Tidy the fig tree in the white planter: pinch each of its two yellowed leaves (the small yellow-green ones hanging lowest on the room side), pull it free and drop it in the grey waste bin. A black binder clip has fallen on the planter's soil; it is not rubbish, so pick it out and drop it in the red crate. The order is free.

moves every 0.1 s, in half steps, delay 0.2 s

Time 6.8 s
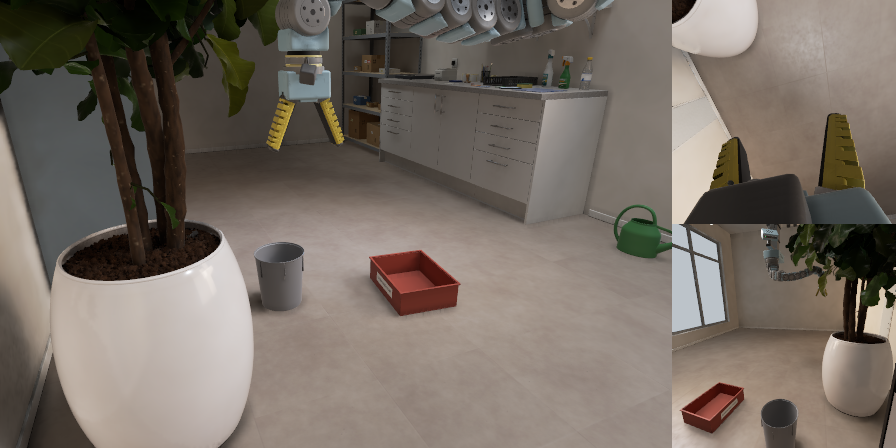C522 R485544449500600500592500539092e536481475

hold
R500502500
R500508500e500508500
R500518500e500518500
R500526500e500528500
R500534500e500534500
R500540500e500540500
R500546500e500544500
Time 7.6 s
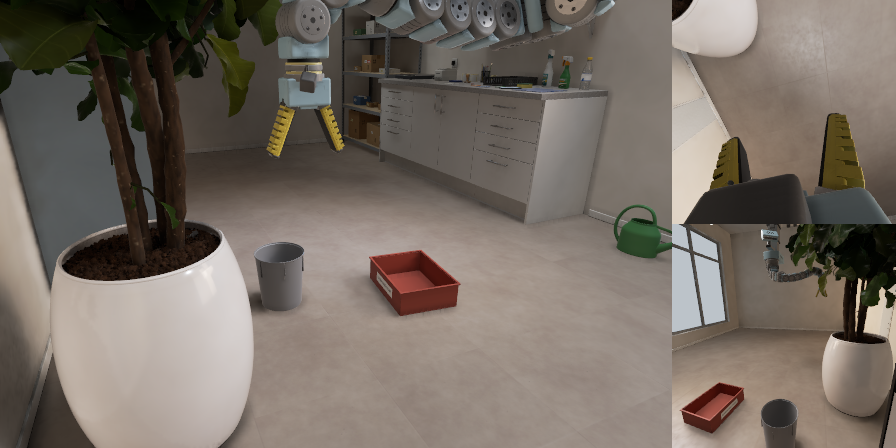C522 R485549449500600500592500539092e536487475

R500554500e500548500
R500548500e500544500
R500540500e500540500
R500538500e502538501
R500536500e500536500
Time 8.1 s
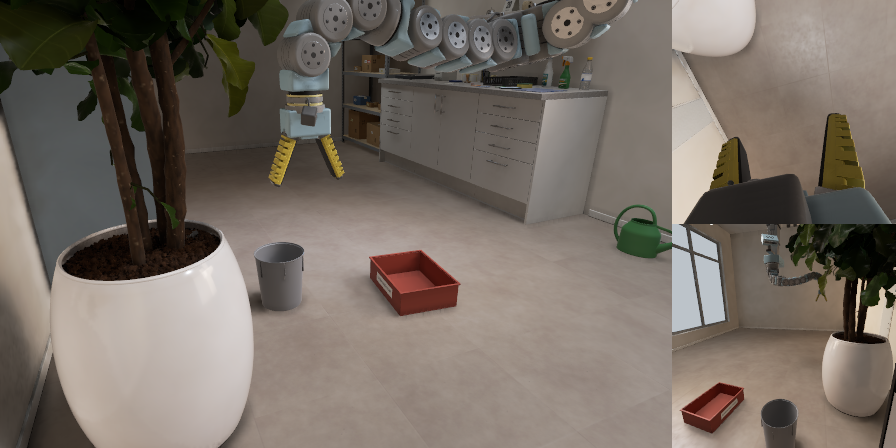C522 R486562449500600500592500539092e536499475

R500534500e500536500
R500538500e500540500
R500540500e500540500
R500538500e500538500
R500536500e500536500
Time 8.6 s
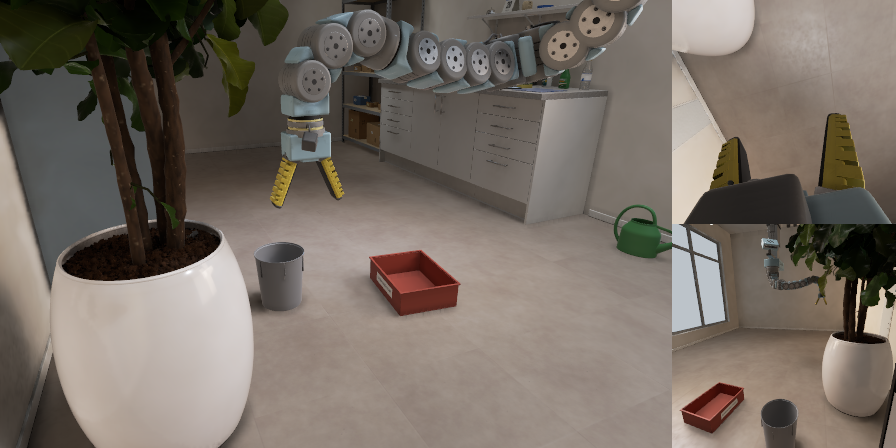C522 R486573449500600500592500539092e536510475

R500536500e500536500
R500536500e500538500
R500540500e500540500
R500538500e500538500
R500538500e500538500
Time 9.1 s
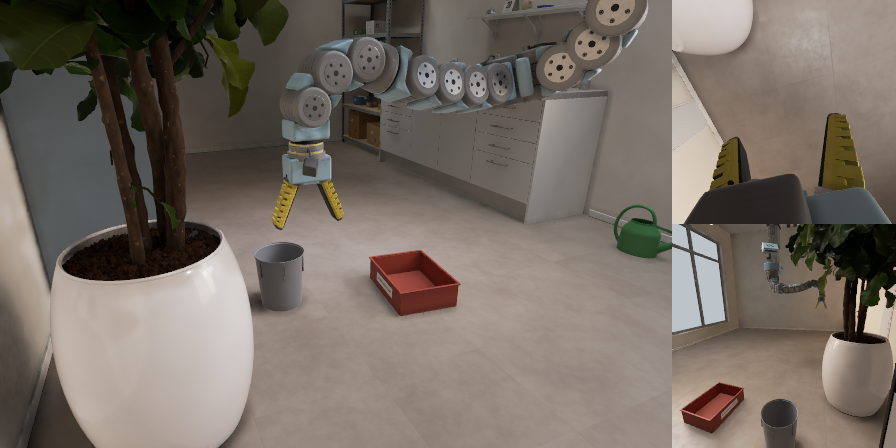C522 R486583449500600500592500539092e536520475

R500538500e500538500
R500536500e500536500
R500536500e500536500
R500536500e500536500
R500534500e499534502
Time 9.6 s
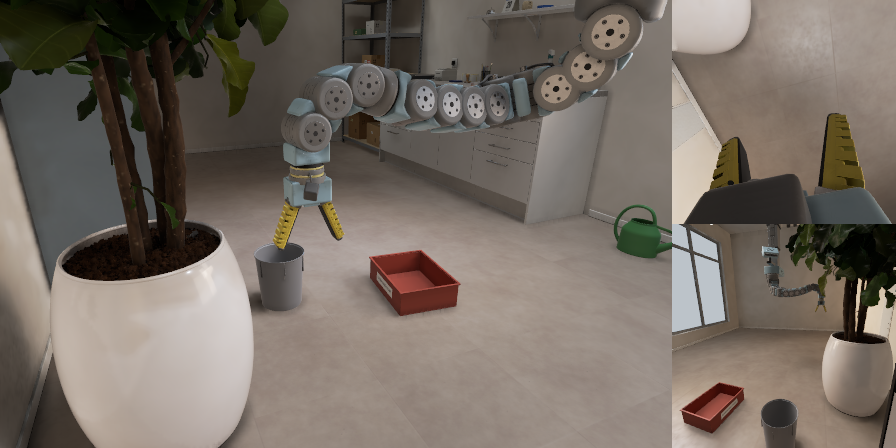C522 R485594449500600500592500539092e536530475

R500536500e499538502
R499542502e500544500
R500544500e500544500
R501542498e500542500
R500540500e500542500
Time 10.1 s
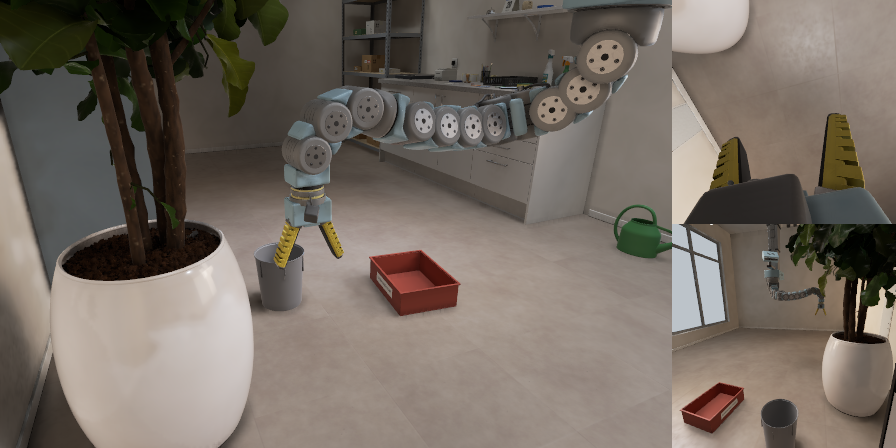C522 R485604449500600500592500539092e536541475

R500536500e500540500
R500530500e500534500
R500520500e500524500
R500512500
hold
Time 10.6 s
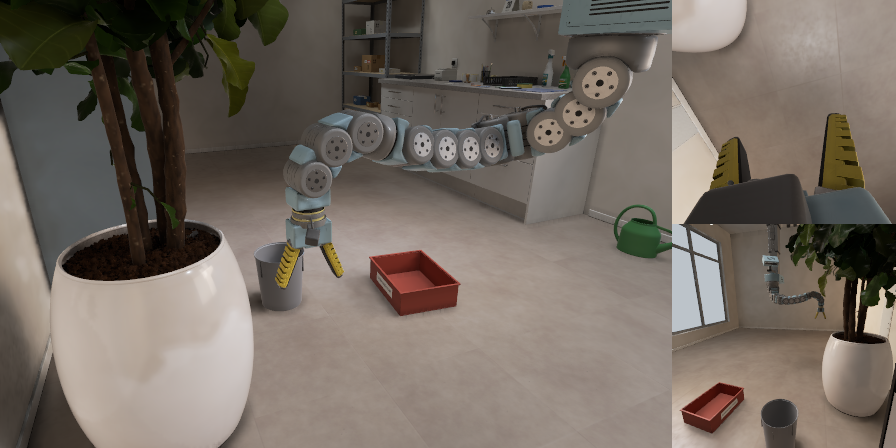C522 R486614449500600500592500539092e536551475

hold
hold
hold
B502500501
B507500504
B513500508
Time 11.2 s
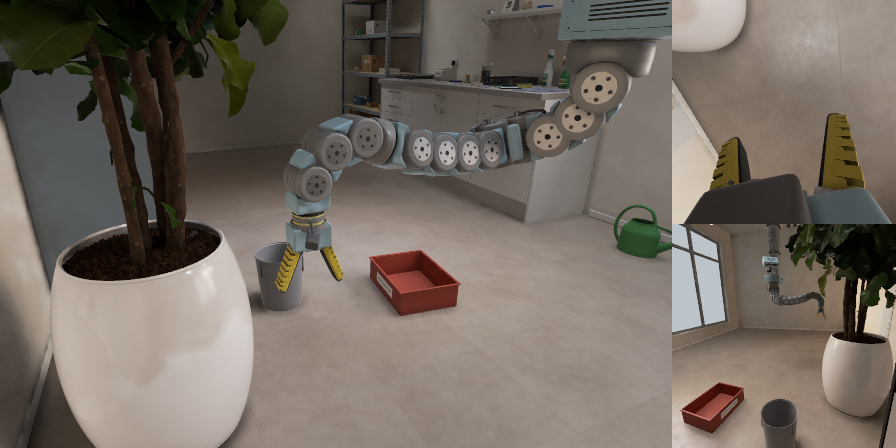C522 R486615449500600500592500539092e536551475

B520500512
B525499515
B531499518
B536499521
B541498524
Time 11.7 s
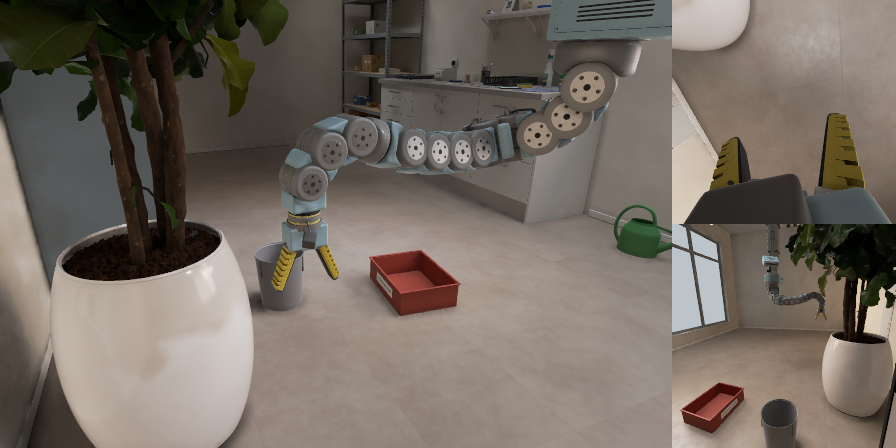C522 R483615451500600500590500543092e531551480

B546497526
B551495529
B555493531
R499500502 B559492534
B562491535
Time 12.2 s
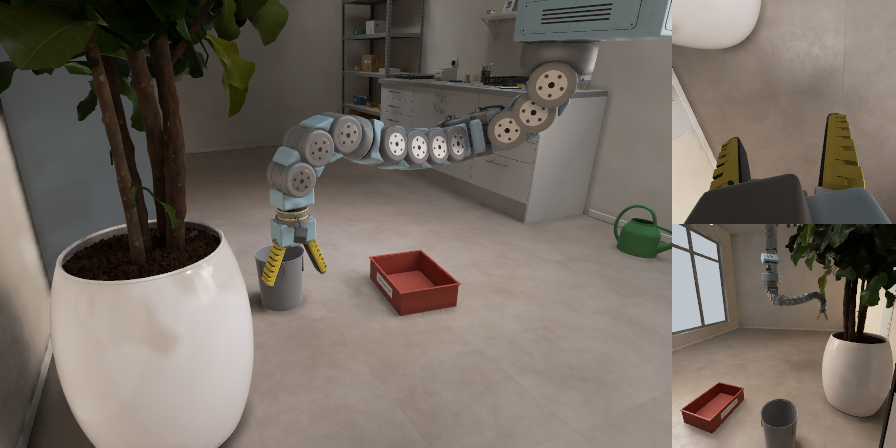C522 R476615457500600500585500552092e521551492

B564488537
B566485538
B568483539
B569481540
B568479540
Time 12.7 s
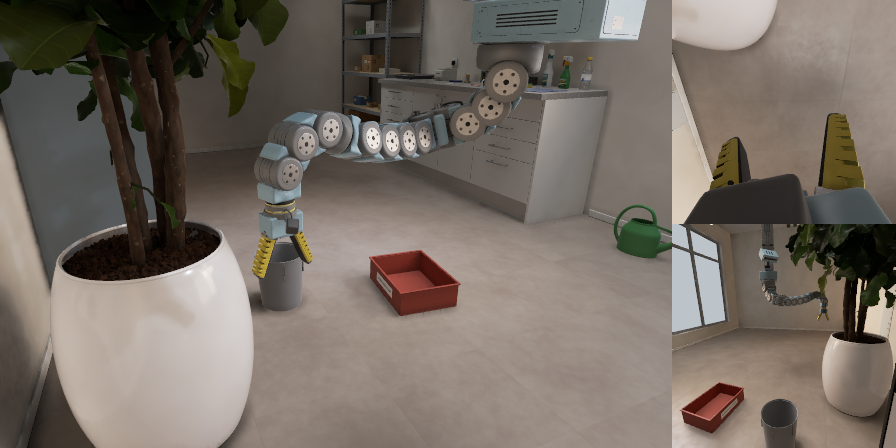C522 R469615468500600500577500564092e509551510

B567476540
B566474540
B565474539
B562472538
B558470537
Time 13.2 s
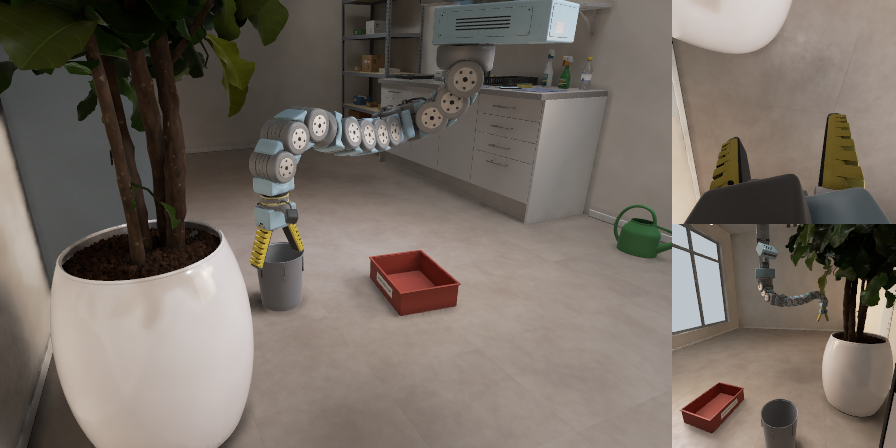C522 R465615482500600500566500575092e498551529

B556471535
B552471533
B547471532
B543473530
B538475527
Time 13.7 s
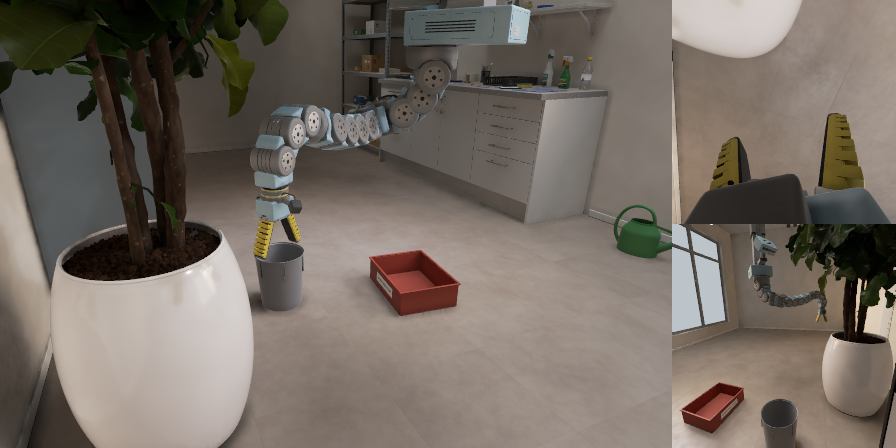C522 R463615496500600500556500583092e491551546

B533476523
B529478521
B525482518
B520485515
B514488511
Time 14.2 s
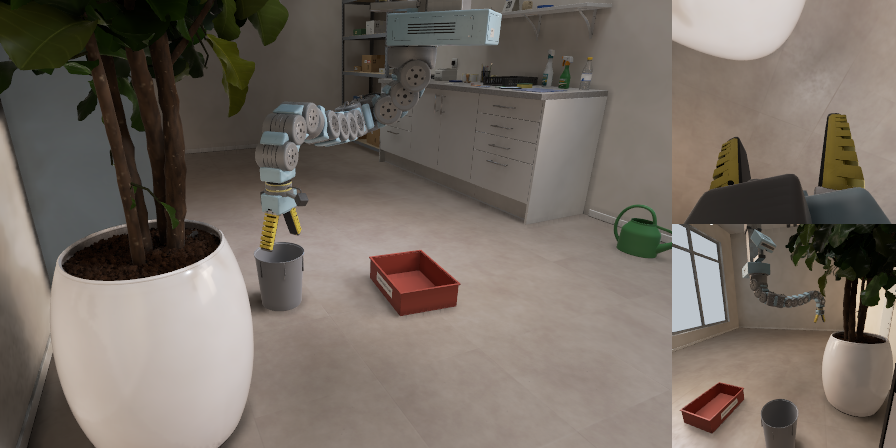C522 R465615505500600500547500588092e488551558

B510491508
B506495505
hold
hold
hold
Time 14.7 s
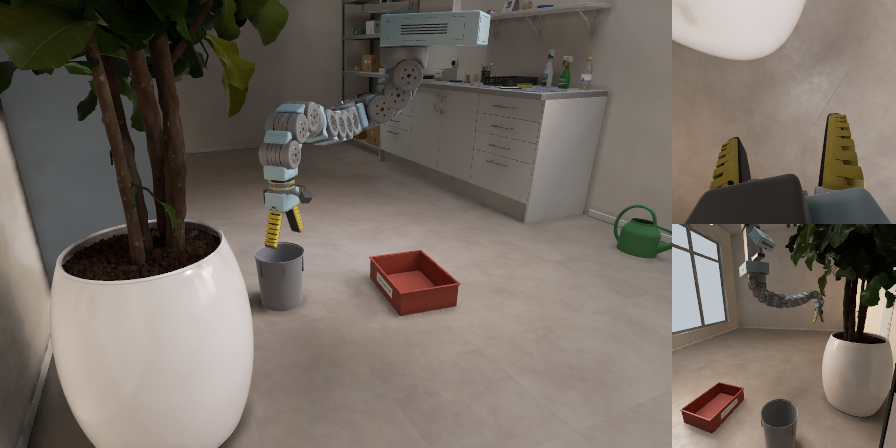C522 R466615509500600500544500590092e488551561

hold
hold
hold
hold
R482502492494502503500
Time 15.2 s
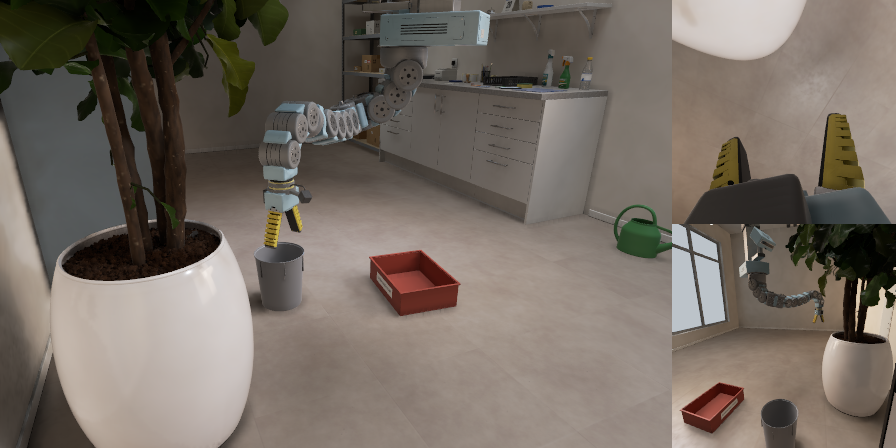C522 R466615508500600500545500590092e488551561

R459504484486506508500
R437506477480510512500
R426508473476512514500
R416508470472514517500
R414506469469514519500
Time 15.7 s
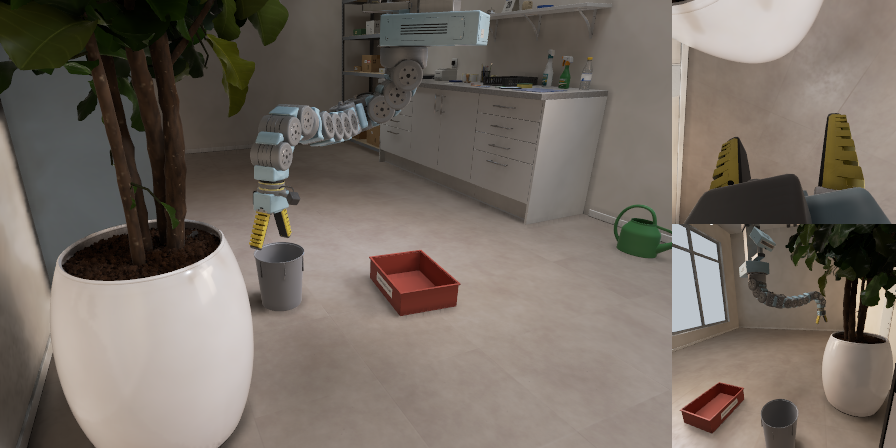C522 R454616503492599487550515585092e484554563

R415504471468514521500e497546517
R417502477468514521500e504556514
R424502481468512521500e504554518
R423498487470512522500
R428498490471514523500
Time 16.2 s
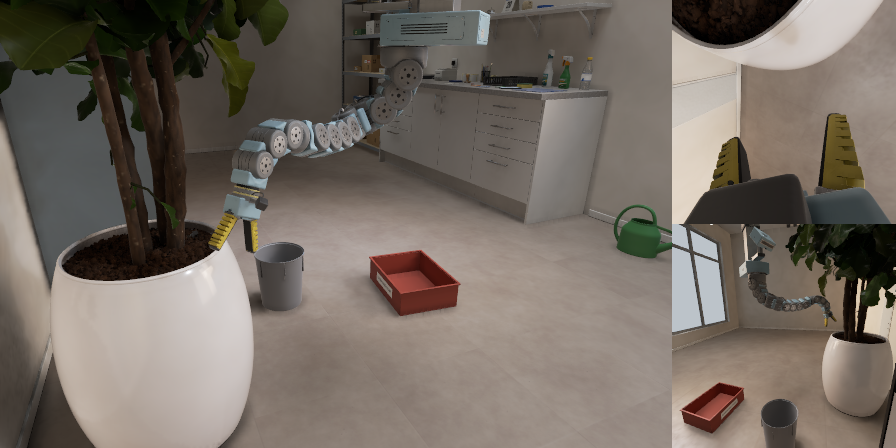C522 R431617496473589463554546570092e481564567

R433494493470514525500
R440490497470514525500
R443492503470514525500
R447488505470514525500
R451486510472514526500
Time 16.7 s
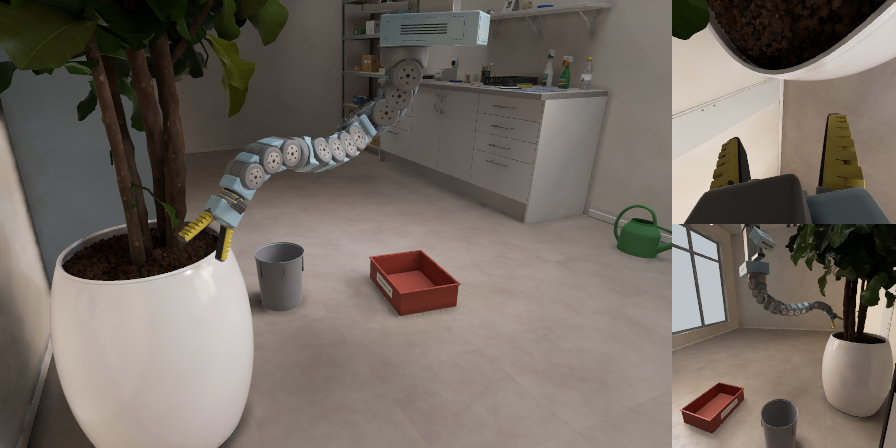C522 R413616494451569447550573548092e484577571

R455484516472514526500
R459484521472514526500
R464480524474512527500
R469476526474512527500
R474478534474514527500
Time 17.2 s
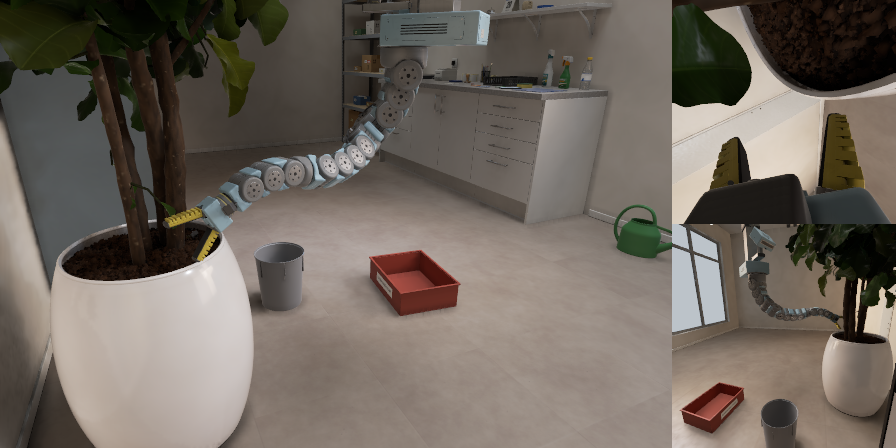C522 R401611499432541440535591522092e489590574

R480478539473512528500
R484474541475512529500
R487474548476512528500
R492472548477510526500
R494474552477508526500
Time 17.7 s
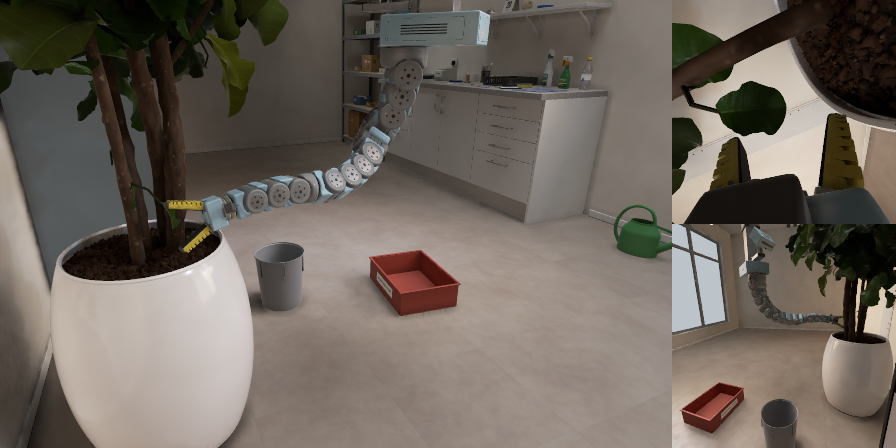C522 R396605509419509442513599497092e495602579

R499470555477508526500e512512532
R504454564474508531500e513522526
R509462567475506529500e519534524
R512462573476506530500
R516464578477506533500
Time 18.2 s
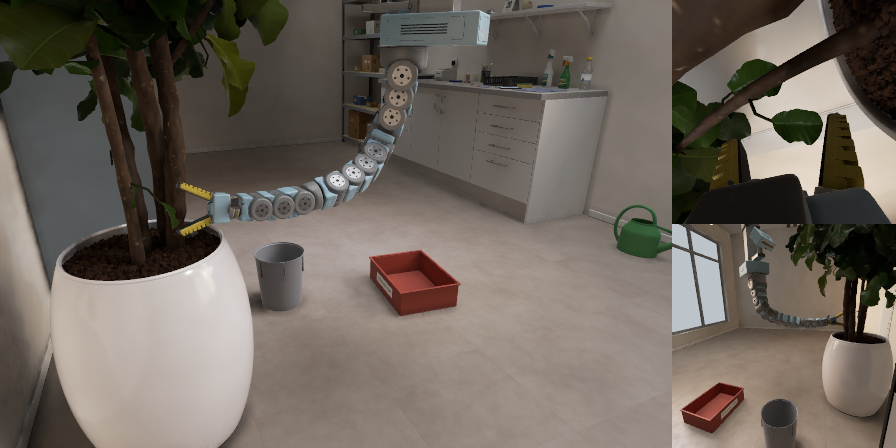C522 R396596524416477450489596475092e499607586

R522462581475506532500
R523456586475506532500
R524456589477504533500
R527456591477504533500
R531458593477504533500
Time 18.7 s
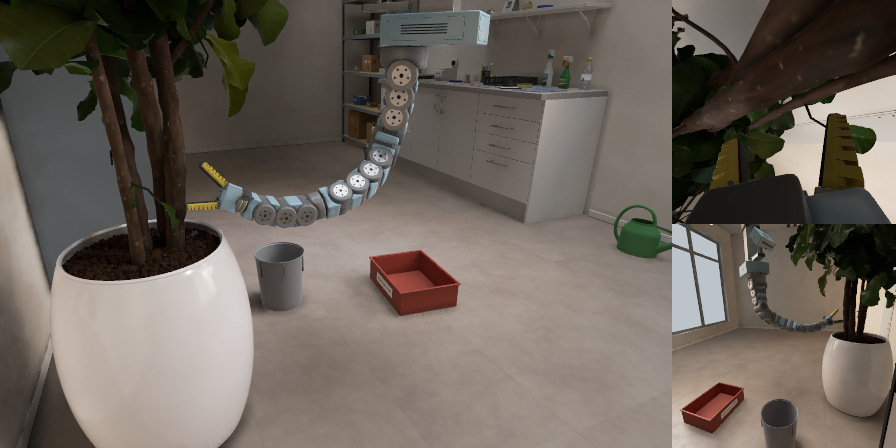C522 R401585547426445462462582458092e503616592

R535456597479502534500
R537456598479502534500
R537456598479502534500
R539458595481502535500
R540460593482500533500
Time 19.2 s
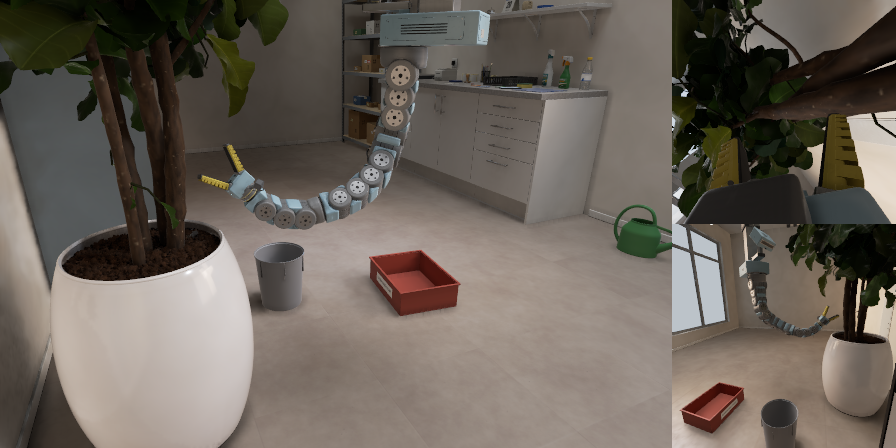C522 R411574572444421475440559445092e503622601

R538464588483500531500
R533470573485502526500
R523478554489502519500
R514486533492500514500
R506494515
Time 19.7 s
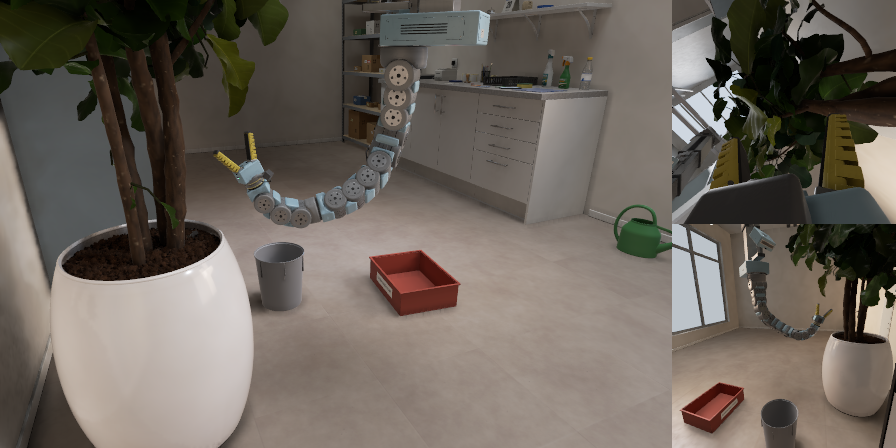C522 R420565593465407487429535439092e500625608

hold
hold
R500496500
R503482504499500506500
R505466507497500514500
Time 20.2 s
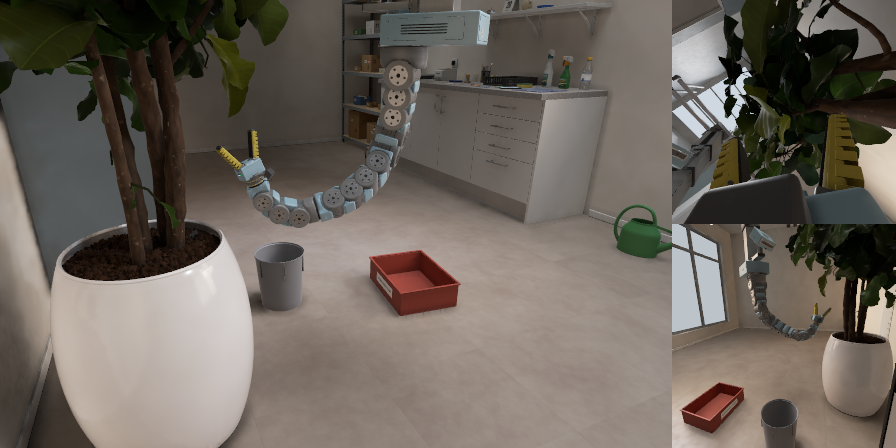C522 R421565595468406489428532439092e498624609

R506450510494500519500
R506440510494500519478
R503440506496500516500
R503444504498500512500
R499450502498500508500
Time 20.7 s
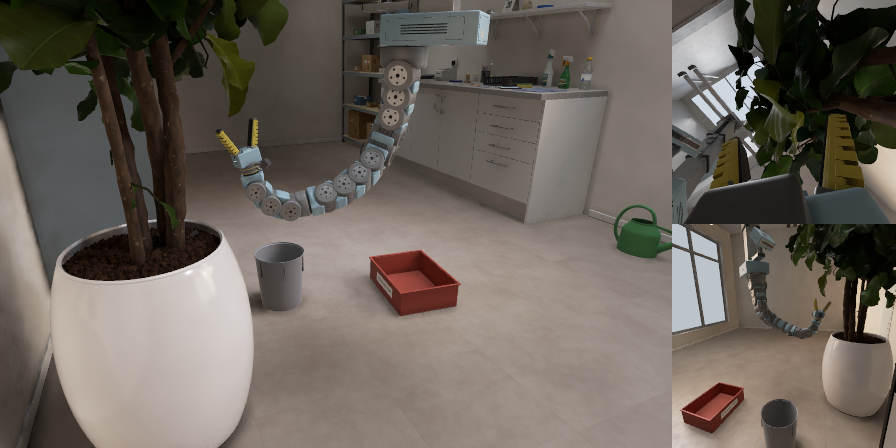C522 R422551597483402493424518437080e490618610

R498452499497500505500
R497458498
R494466499
R497480501
R502492501
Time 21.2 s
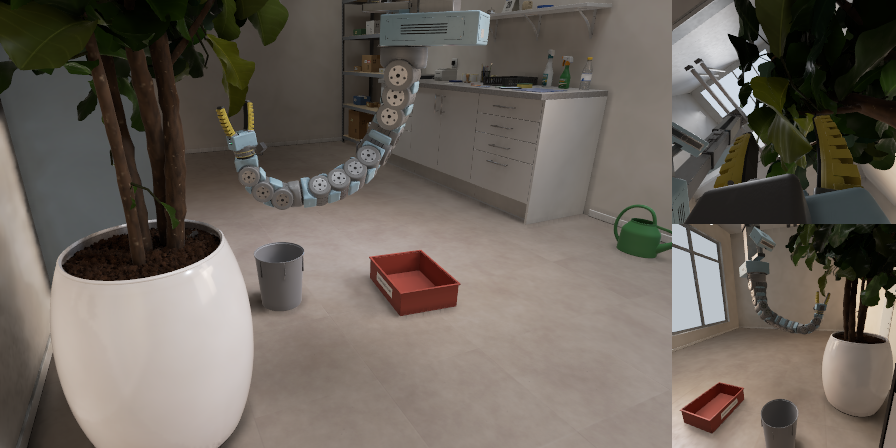C522 R421538597487401495423513437070e485612609

hold
hold
R500500500500500500460
R500500500500500500460
R500500500500500500460
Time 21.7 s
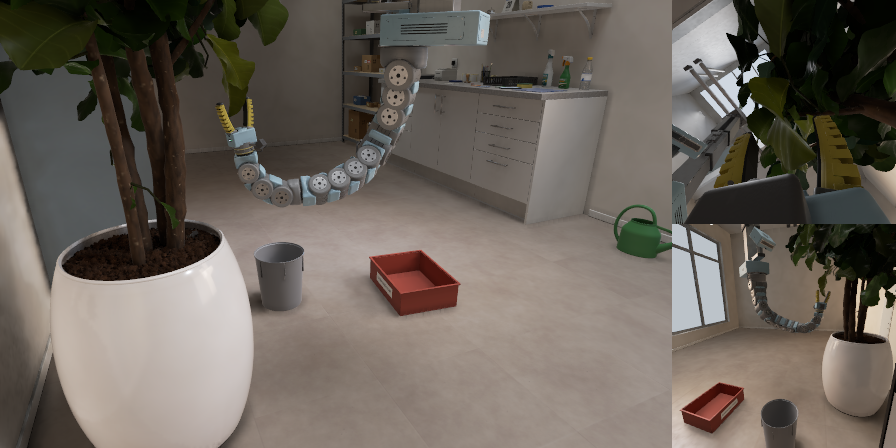C522 R421537597487401495423513437070e486612608

R500500500500500500460
R502500501500500500460
hold
R500498500
R503490502
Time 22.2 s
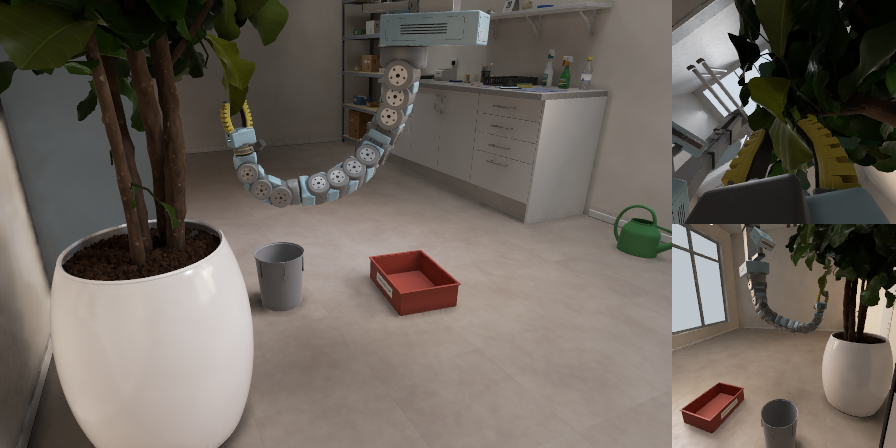C522 R421538597489401496423511437033e485612609

R509480505
R515482506
R525490509
R538504519
R548516524
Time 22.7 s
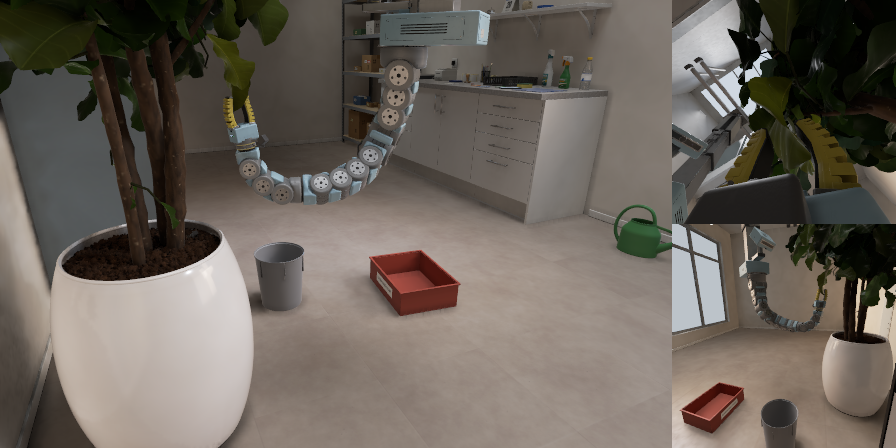C522 R425534599487401495423513437031e489612606

R550526525
R541534521
R525520512
R508506502
hold
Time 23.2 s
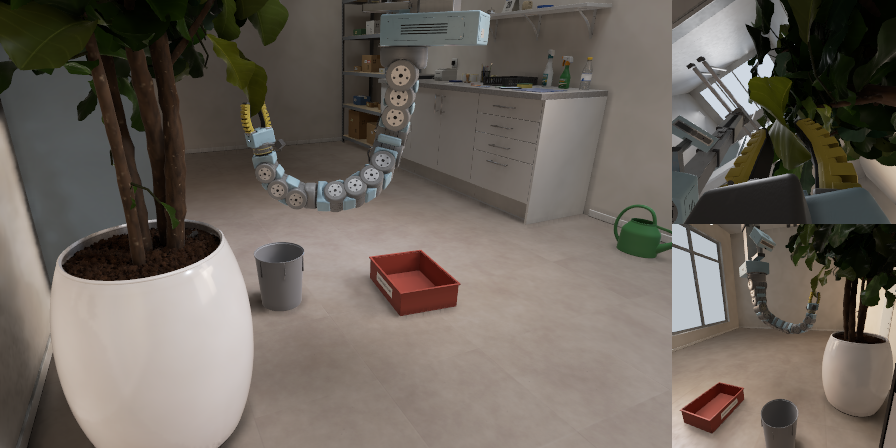C522 R436540605486401494423514437031e500618605

hold
R500520516497502494500
R500540530492506486500
R501562544489508478500
R501576556485510473500
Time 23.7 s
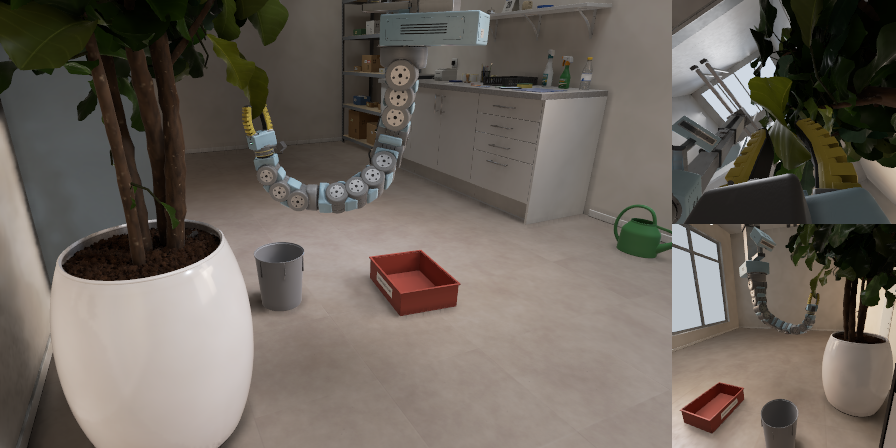C522 R435544608482402497423516438031e503620605

R500584562482512470500e564516480
R500588566481512469500
R500588566481512469500
R500586566482512467500
R495586566483510465500
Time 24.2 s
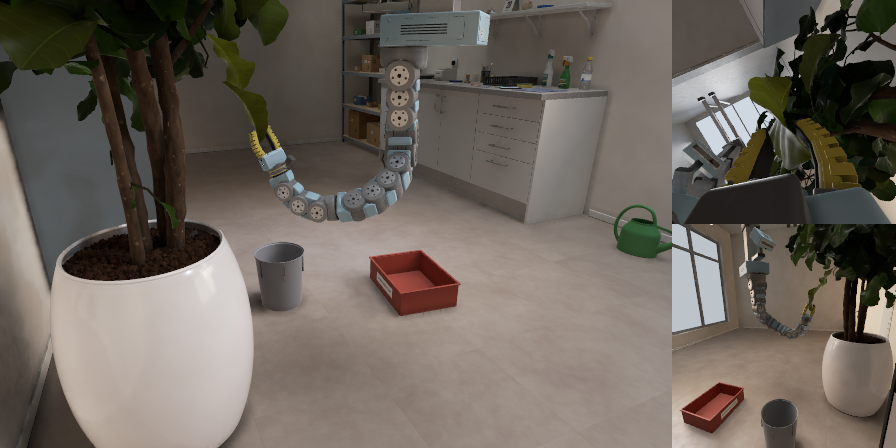C522 R436567624456411514423529443031e520626602

R493584562483510465500
R488578562483510465500e531496490
R485576560483510465500
R482576561484508463500
R484574562484506463500
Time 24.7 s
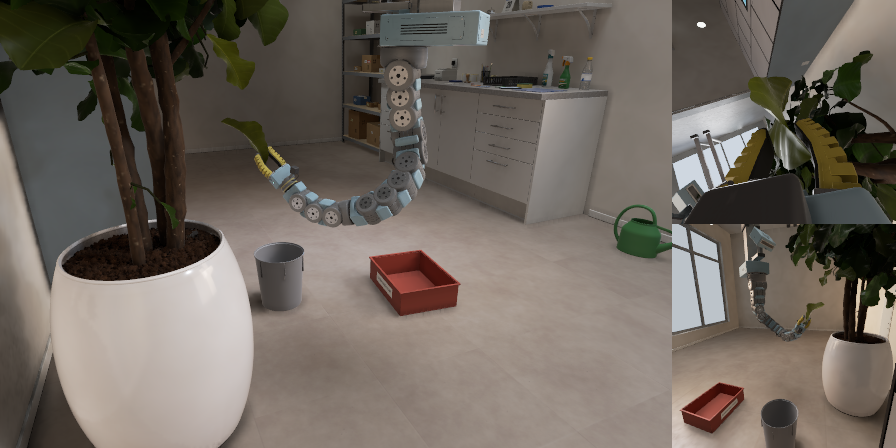C522 R433590641433432530430545444031e530628602

R485576560484506463500
R485578560484508463500
R487576561484508463500
R488576562482506463500
R489578560482506463500
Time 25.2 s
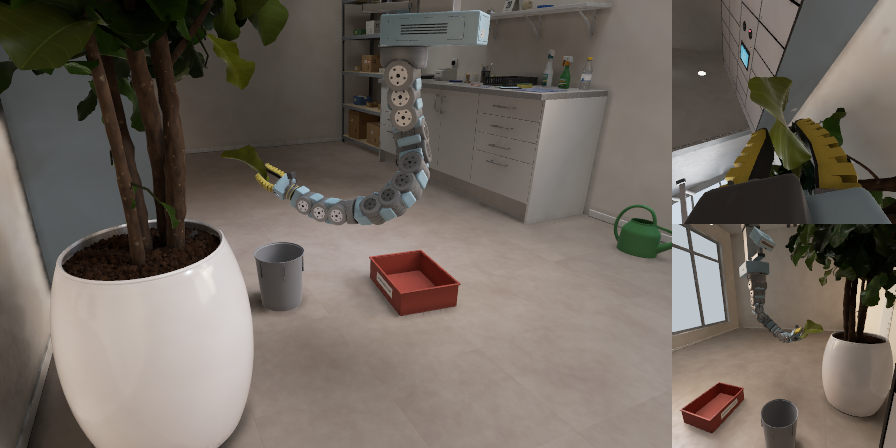C522 R429611658417462541444558441031e534630606

R489578560482506463500
R491576561482506463500
R496574562482504463500
R498574561481504464500
R497572560483504465500
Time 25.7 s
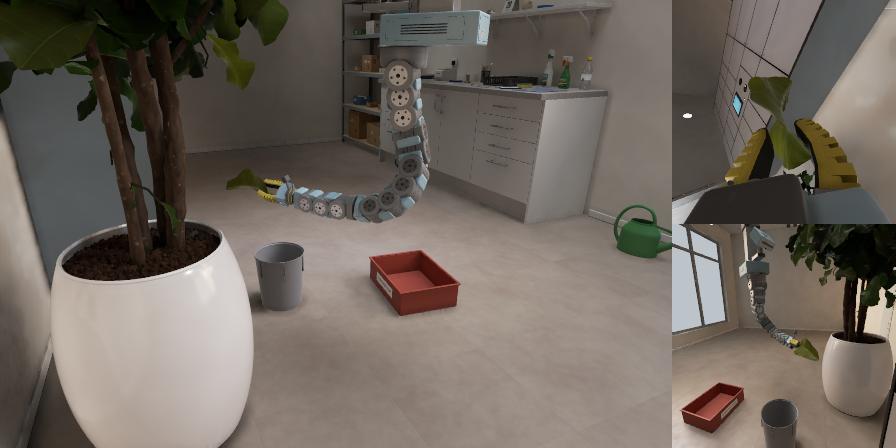C522 R427633675412498548462564433031e534633617

R496568557482504463500
R499566559482504463500e477502558
R503566557481504464500e474500559
R505564553481502464500
R507560554483502465500
